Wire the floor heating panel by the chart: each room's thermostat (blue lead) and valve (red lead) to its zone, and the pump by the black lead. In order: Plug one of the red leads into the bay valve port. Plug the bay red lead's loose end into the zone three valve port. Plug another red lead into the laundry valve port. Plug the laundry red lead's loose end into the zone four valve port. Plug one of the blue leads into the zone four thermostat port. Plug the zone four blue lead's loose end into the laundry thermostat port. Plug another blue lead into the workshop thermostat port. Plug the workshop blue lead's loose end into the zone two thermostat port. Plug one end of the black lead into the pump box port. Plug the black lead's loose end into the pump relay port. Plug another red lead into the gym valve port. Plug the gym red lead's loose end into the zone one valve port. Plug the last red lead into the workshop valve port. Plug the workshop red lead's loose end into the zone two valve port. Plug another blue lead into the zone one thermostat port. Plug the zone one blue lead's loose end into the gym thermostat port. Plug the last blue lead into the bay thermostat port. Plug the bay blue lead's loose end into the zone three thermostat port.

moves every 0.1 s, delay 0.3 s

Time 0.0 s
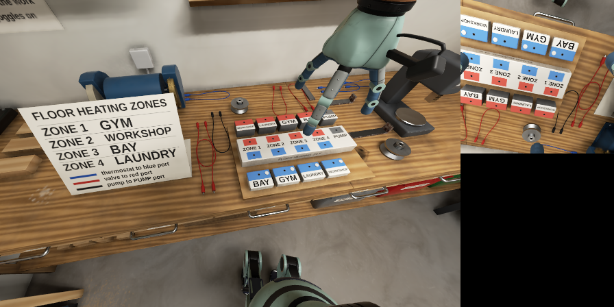C556 R549553314500600500401500515142t500418647i571541647m429541647e555505228

hold
R500498500
R500492500e500492500
R500484500e500484500
R500478501e500479500
R500473501e500479501
R500474500e500479500
R500478500e500478499
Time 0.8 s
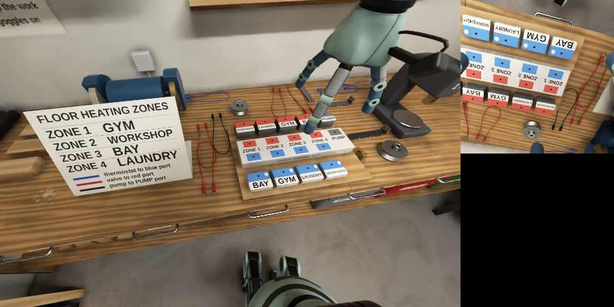C556 R549552314500600500401500515142t500418647i571541647m429541647e555507229

R500479500500500500500e500477499
R500477501e500476499
R500478501e500476499
R500480500e500476498
R500482500e500476498
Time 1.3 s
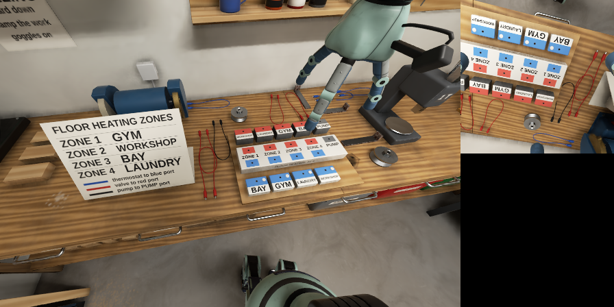C556 R549550315500600501401500515142t500418647i571541647m429541647e554507230

R500488500e499477498
Re500485499
hold
hold
hold
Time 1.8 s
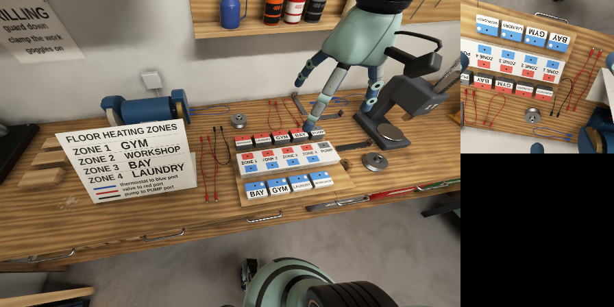C555 R549553316500600501401500515142t500418647i571541647m429541647e554506230

hold
R501505506500502499500t500502500i498499500m502499500
R502512511499506498500t500512500i490494500m510494500
R503522516499511497500i490494500m510494500
R504531522499515495500t500510499i491495499m509495499
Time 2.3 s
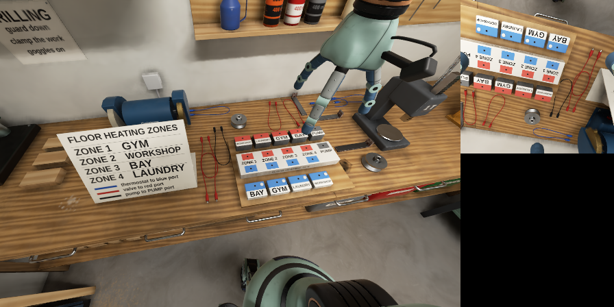C555 R549554316500600501401500515142t500418647i571541647m429541647e554505230

R506541531498519493500t500507499i491495499m509495499
R507550538497523492500t500506500i490495500m510495500
R507554541496525492500t500506500i489494500m511494500
R507554541496525493500t500506500i489494500m511494500
R508554541496525493500t500507500i490494500m510494500
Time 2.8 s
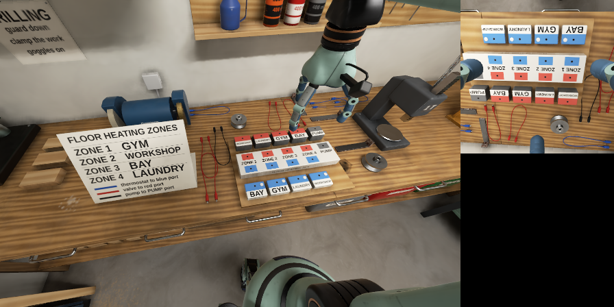C555 R552570328509600496409510540115t500434646i556532646m444532646e554506242

R509553539495524493500t500508500i490494500m510494500
R507545534496521495500t500508500i490494500m510494500
R506538528496518496500t500509500i490494500m510494500
R504525519498512497500t500509500i490494500m510494500
R502516512499507498500t500511500i490494500m510494500
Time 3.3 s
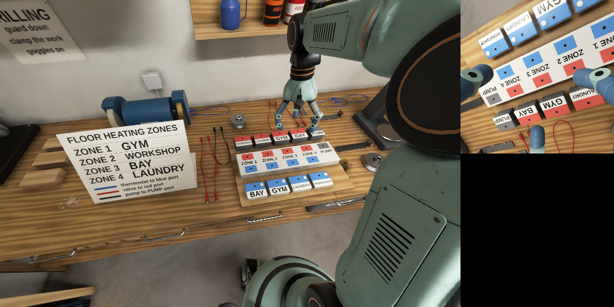C556 R557599349516597480438526574084t500444646i541524647m459524647e552517274

R501506505500503500500t500512500i490494500m510494500
R501503502t500512500i490494500m510494500
Rt500512500i490494500m510494500
R500499500500500500500t500512500i495497500m505497500
Rt500512500i495497500m505497500
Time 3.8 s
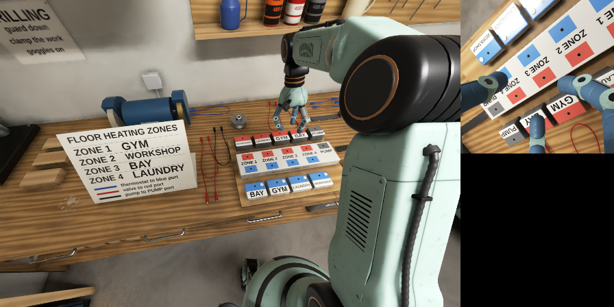C556 R558609356515595473452531582051t500460647i526515647m474515647e552528289

Rt500506500i499499499m501499499
R500500500t500506497i488493495m512493495
Rt500504500i499499500m501499500
Rt500509497i489494495m511494495
Rt500518492i481489487m519489487
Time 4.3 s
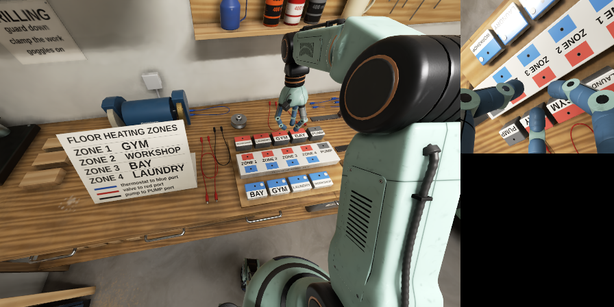C556 R558609356515595473452531582028t500476646i518510646m482510646e552528289

Rt500501500i499499500m501499500
Rt500494504i510506506m490506506 B501498501
B502495502
B504492503
Ri503502501m497502501 B506488505
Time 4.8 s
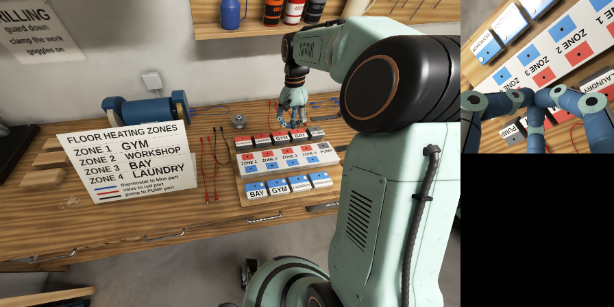C556 R558609356515595474452531582004t500487643i508503642m492503642e552528289

B507485507
B509482508
B510479509
B512476510
B513473511
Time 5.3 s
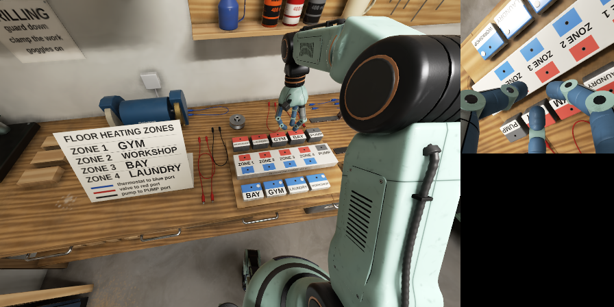C556 R558609356515595474452531582023t500480647i517510647m483510647e551528288

B514471512
B515469514
B516468514
B517465515
B518464515
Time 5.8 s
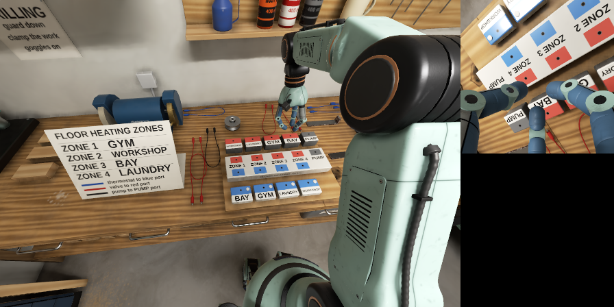C556 R558609356515595474452531582023t500480647i517510647m483510647e551528288

B519463516
B519462517
B519461517
B519461517
B519461517
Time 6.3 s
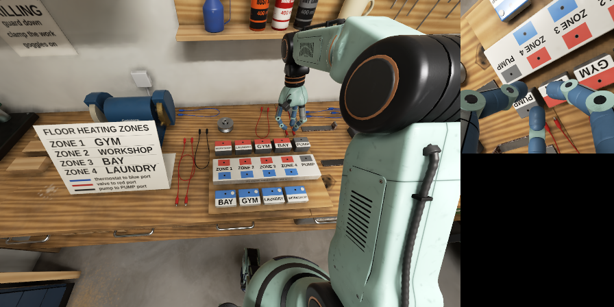C556 R558609356515595474452531582023t500480647i517510647m483510647e550528288

B519461517
B518463516
B518463516
B518464515
B517466514
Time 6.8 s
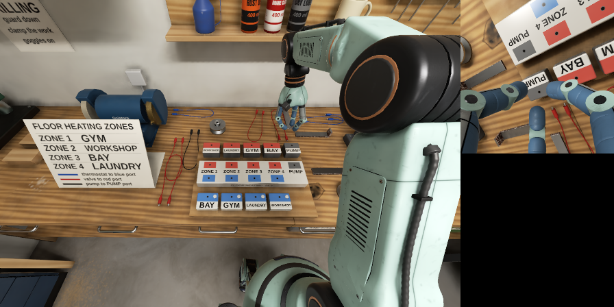C556 R558609356515595474452531582023t500480647i517510647m483510647e550528288

B516468514
B515470514
B514472513
B512474511
B511477509
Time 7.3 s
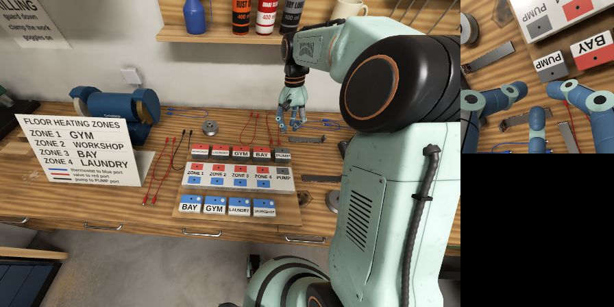C556 R558609356515595474452531582023t500480647i517510647m483510647e551528288

B510480508
B508483507
B507486506
B505489505
B503493503
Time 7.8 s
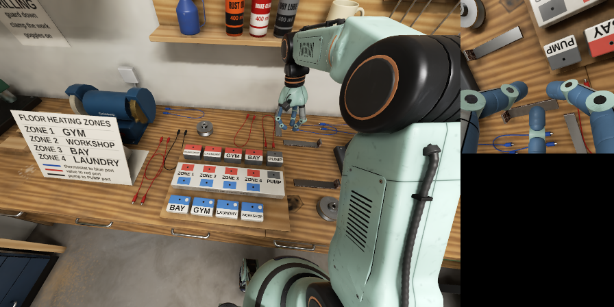C556 R558609356515595474452531582023t500480647i517510647m483510647e551528288

B502496502
hold
hold
hold
hold
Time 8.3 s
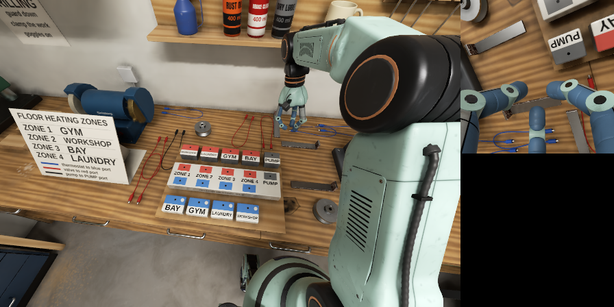C556 R558609356515595474452531582023t500480647i517510647m483510647e552528289

R503505500499503500500
R507512500498506499500
R514523501497512498500
R520532502496517497500
R526542502494523497500
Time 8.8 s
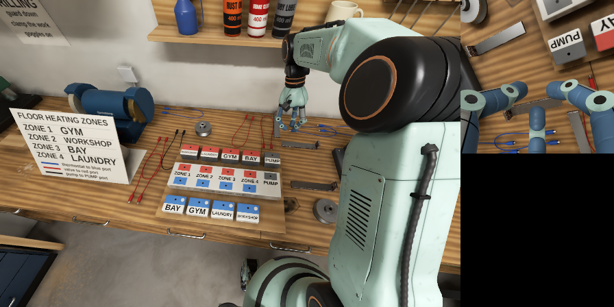C555 R559611356515595472455531583023t500480647i517510647m483510647e552529289

R531550502493527497500
R530551504493528498500
R525547507493528499500
R513539513495528500500
R499528521497526500500
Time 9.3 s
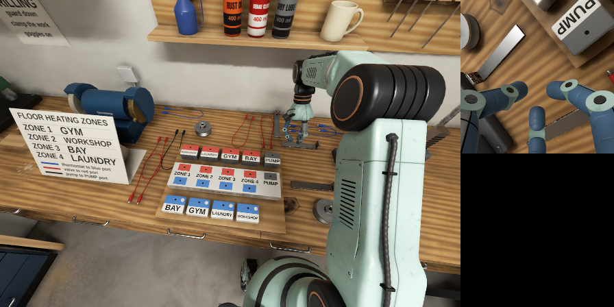C556 R572632357505591458491542590023t500480647i517510647m483510647e560541301

R483516530499524500500
R470507537502522500500
R466504537503519500500
R468505532503516500500
R476508524502512501500
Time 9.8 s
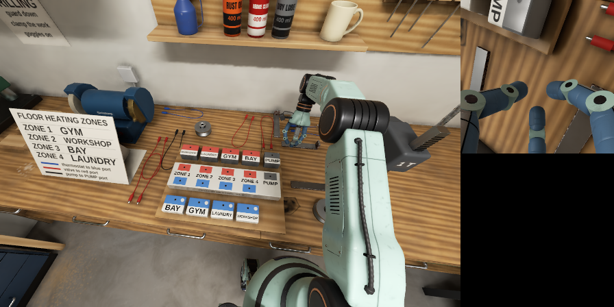C556 R571647368483587454534548581023t500480647i517510647m483510647e568565313

R483508517502508501500
R491509509
R497507503
R499504501
R500501501500500500500
